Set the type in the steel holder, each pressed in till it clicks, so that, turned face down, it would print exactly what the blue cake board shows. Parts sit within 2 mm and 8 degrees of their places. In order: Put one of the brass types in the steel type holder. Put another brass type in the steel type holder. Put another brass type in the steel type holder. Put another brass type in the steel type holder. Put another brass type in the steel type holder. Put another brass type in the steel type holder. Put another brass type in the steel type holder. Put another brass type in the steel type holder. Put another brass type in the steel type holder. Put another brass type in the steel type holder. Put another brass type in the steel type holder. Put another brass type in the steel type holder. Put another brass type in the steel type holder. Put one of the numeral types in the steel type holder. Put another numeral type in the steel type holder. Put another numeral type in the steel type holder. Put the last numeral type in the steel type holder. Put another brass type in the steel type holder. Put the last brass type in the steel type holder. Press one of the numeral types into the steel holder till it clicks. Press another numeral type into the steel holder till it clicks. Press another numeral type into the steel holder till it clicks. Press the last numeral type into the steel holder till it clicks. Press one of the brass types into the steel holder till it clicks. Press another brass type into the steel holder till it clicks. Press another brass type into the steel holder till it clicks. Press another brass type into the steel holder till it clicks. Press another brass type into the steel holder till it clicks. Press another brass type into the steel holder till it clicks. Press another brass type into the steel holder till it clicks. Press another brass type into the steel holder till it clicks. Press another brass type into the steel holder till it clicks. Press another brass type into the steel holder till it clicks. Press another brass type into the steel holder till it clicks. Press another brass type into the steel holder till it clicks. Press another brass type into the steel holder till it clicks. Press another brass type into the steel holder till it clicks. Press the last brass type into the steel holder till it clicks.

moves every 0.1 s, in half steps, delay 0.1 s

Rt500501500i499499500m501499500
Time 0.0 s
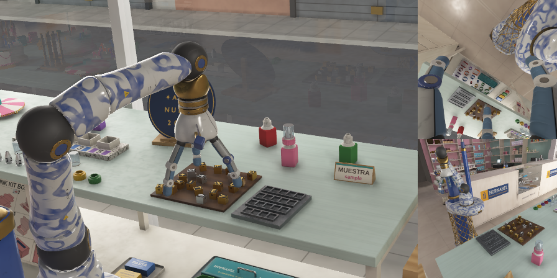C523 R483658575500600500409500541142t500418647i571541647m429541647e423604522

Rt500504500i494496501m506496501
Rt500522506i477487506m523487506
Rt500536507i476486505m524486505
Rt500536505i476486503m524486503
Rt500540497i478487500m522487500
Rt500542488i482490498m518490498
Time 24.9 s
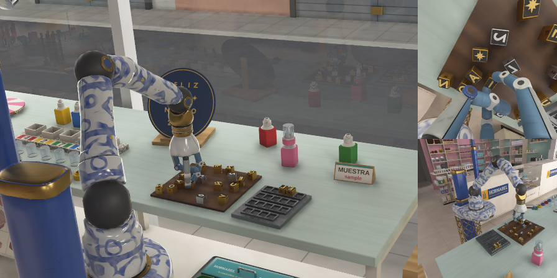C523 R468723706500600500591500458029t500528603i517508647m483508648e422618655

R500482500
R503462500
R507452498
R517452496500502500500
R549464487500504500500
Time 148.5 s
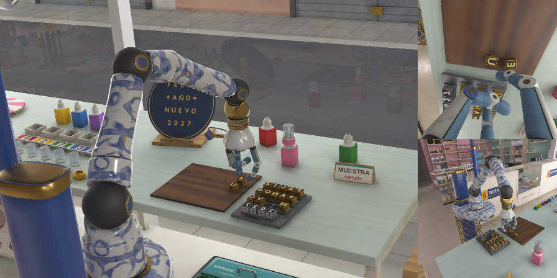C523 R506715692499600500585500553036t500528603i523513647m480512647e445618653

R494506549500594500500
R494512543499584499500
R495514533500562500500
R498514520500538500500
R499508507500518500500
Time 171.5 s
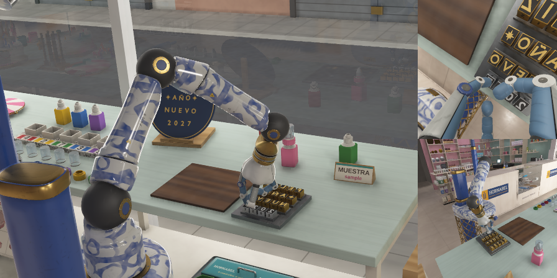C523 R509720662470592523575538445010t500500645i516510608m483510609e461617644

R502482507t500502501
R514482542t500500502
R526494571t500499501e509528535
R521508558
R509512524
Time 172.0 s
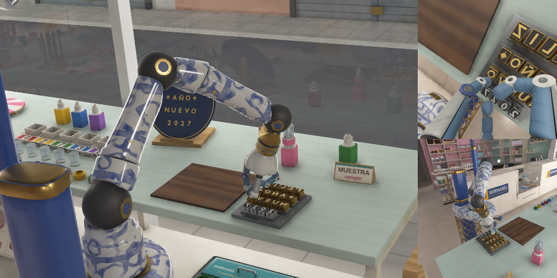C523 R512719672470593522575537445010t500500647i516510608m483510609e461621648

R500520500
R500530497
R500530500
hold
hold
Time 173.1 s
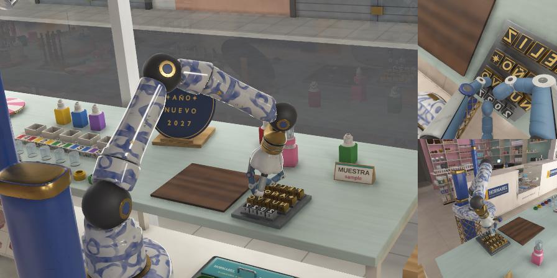C523 R516718670470593522575537445010t500500647i516510608m483510609e464622647

R501530499
hold
hold
hold
R500502500
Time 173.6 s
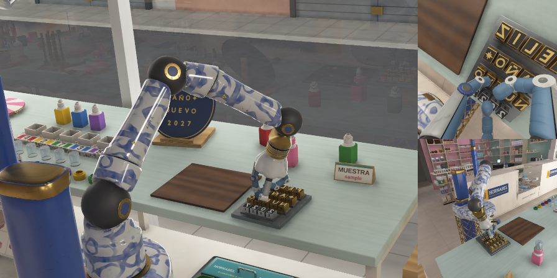C523 R518720669470592523575538446010t500499646i516510608m483510609e467623647

R503482497t500502500
R518482486t500502500
R531496477
R527524481e524524506
R511538494t500499500
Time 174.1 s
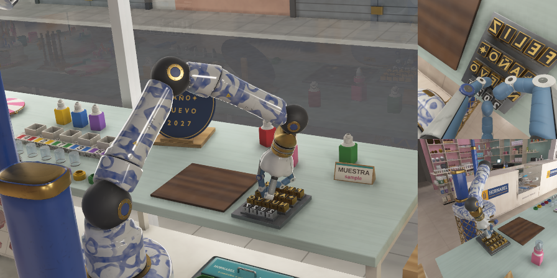C523 R523720665470593523575538445010t500500647i516510608m483510609e470625646

R501530499
R500528500
Rt500501500
hold
R499522501
R500502500t500502501
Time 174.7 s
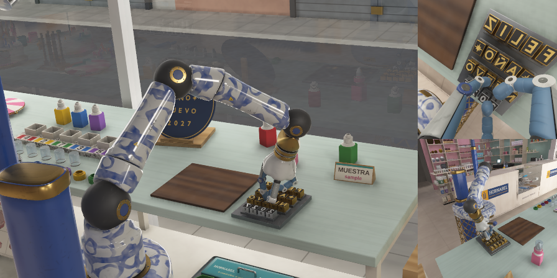C523 R523720665470592523575538445010t500499646i516510608m483510609e470626647

R501482499
R518482486t500503500
R532496475t500501500
R530524481t500499500
R511538494t500499500
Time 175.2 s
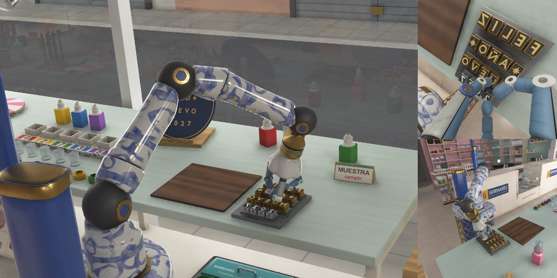C523 R527719662470593522575537445010t500501647i516510608m483510609e472626645

R500530500
hold
hold
R499502501
R501482499
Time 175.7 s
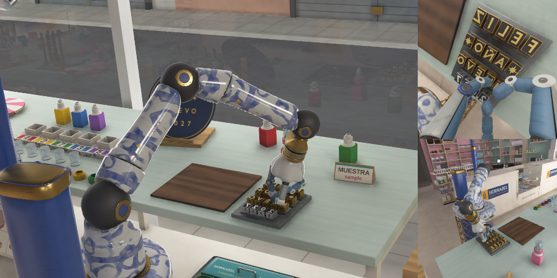C523 R528720662470593523575538445010t500500646i516510608m483510609e474627645

R518482486t500500501
R532496475
R527524481
R511538494e518522510
R500530500
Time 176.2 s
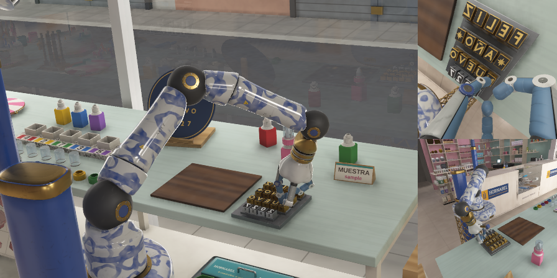C523 R533720658470593523575538445010t500499647i516510608m483510609e478629644

Rt500501500
R500528500t500501500
hold
R499524501
R499502501t500503500
R502484507
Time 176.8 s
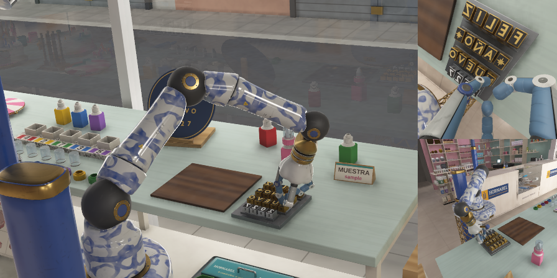C523 R533720658470593523575538445011t500499647i516510608m483510609e478630644

R522484535t500503499
R539492561t500500499
R533508550t500499500
R515514519
R501522501
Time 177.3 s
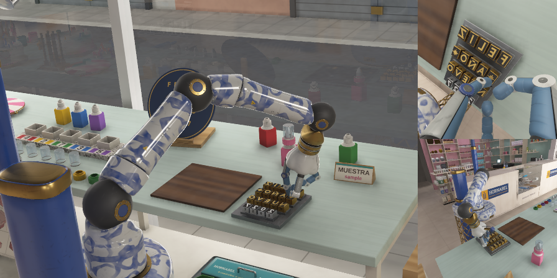C523 R539719667470593522575537445010t500501646i516510608m483510609e482635646

R500528500
R500530500
hold
hold
R500502500
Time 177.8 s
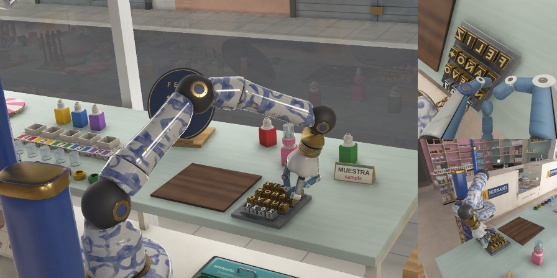C523 R539720667470593523575538445010t500500645i516510608m483510609e482636645

R497482503
R480482514t500500501
R465496522e471486517
R473522519
R489538509
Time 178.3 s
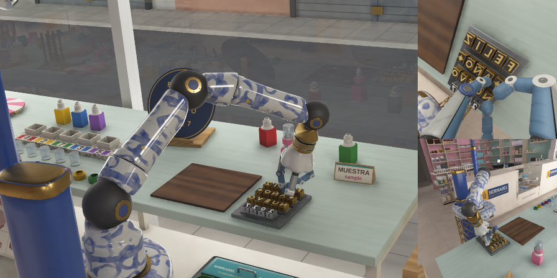C523 R534719671470593522575537445010t500500647i516510608m483510609e478633648

R500530500
hold
hold
hold
R500504500t500500501
R497484503
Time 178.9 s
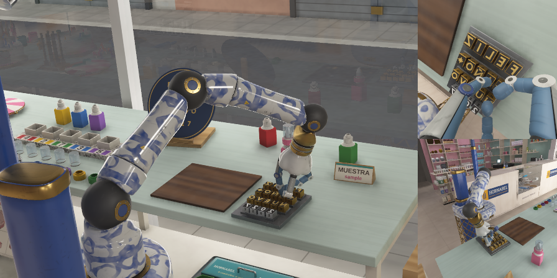C523 R534720671470593523575538445010t500500646i516510608m483510609e478634648

R480484514
R463496524
R474522520
R492536509
R500530500
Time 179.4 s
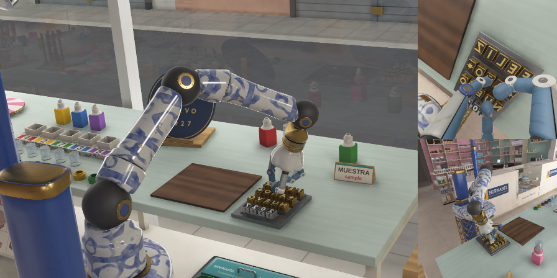C523 R529720674470593522575537445010t500500647i516510608m483510609e474631649

hold
hold
Rt500500501
R501524499
R501504499
R499484501
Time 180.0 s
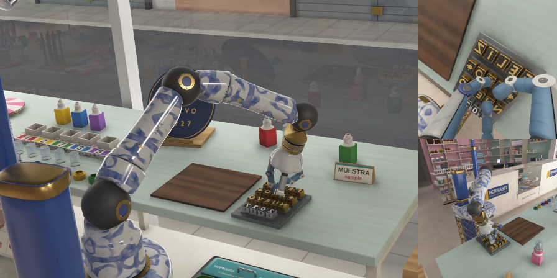C523 R529720674470593523575538445010t500500646i516510608m483510609e474631649

R480482514
R466496523e471488515
R474522520
R491538508
R500530500
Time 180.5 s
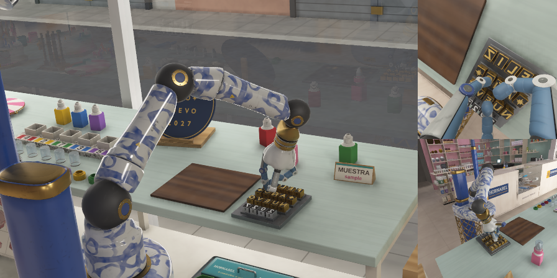C523 R524720678470593523575537445010t500501646i516510608m483510609e470629651

hold
hold
R501504499
R499484501
R480482514
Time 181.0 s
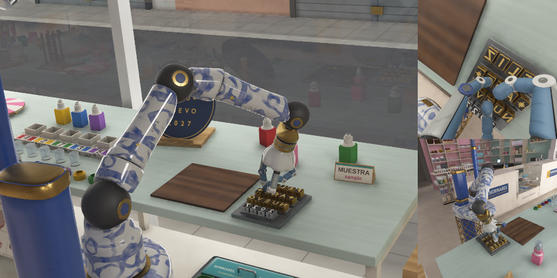C523 R524720678470593522575538445010t500500647i516510608m483510609e470629650

R465494522
R473522519
R491538508
R500530500
hold
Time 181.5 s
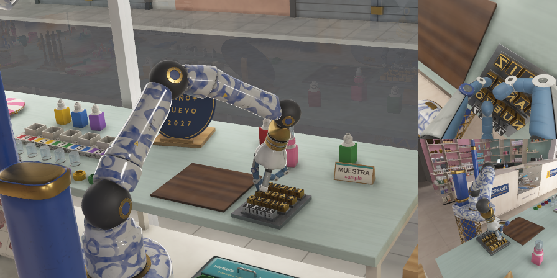C523 R519720681470593523575538445010t500501646i516510608m483510609e467627651

hold
R500504500
R505484507
R523484534t500499501
R542494558500500500500e531548522
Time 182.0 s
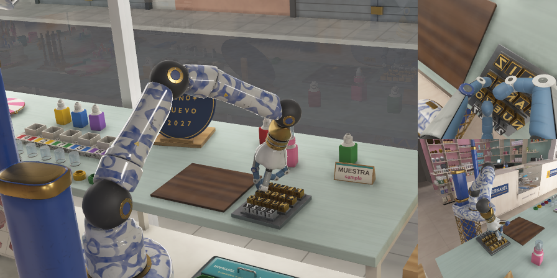C523 R520718683470593522575537445010t500500647i516510608m483510609e467629652

R534508549
R514514518
R501520501
R501530499
R501530499t500501499
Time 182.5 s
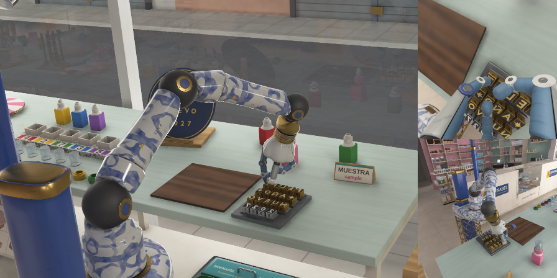C523 R525720690470593523575538445010t500499647i516510608m483510609e472635654

R500528500
Rt500502500
hold
R500522500
R500502500t500503500
R504484498t500503500
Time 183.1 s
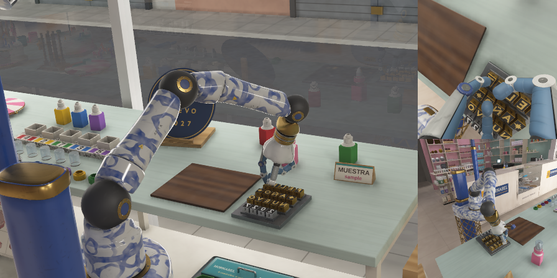C523 R525720690470592523575538445010t500499646i516510608m483510609e471635654

R520484486
R534496474t500500501
R529522480t500499500
R509538492
R500530500t500499500
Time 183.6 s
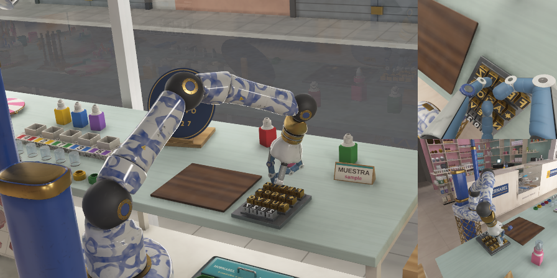C523 R530720687470593523575538445010t500500647i516510608m483510609e475636652

hold
Rt500500501
hold
R500522500t500501501
R500502500
R503484500
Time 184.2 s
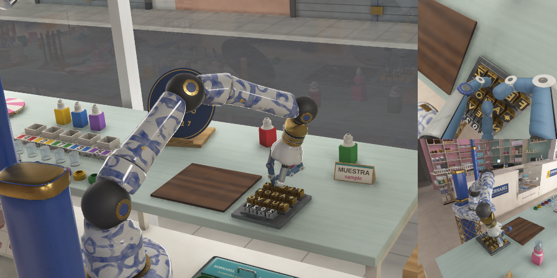C523 R530720687470593523575538445010t500499646i516510608m483510609e476636652

R516484488
R532496475
R529522480
R511538494e512524508
R500530500
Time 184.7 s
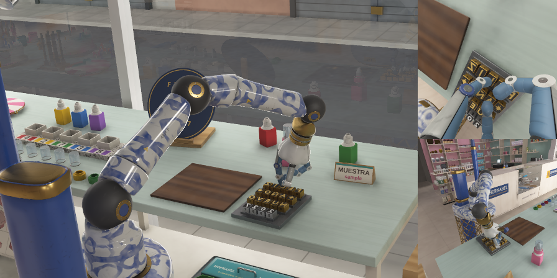C523 R535720683470593523575538445010t500500647i516510608m483510609e479639651

R500528500
hold
hold
R499504501
R503484500
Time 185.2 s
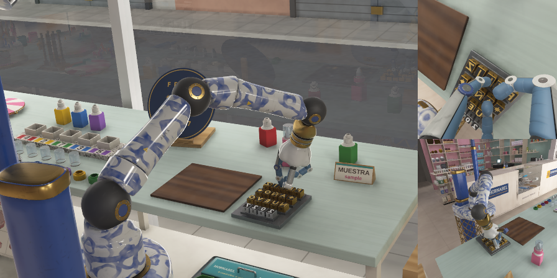C523 R535720683470593523575538445010t500499647i516510608m483510609e479639651

R518484486
R532494475
R527522481
R511538494
R501530499
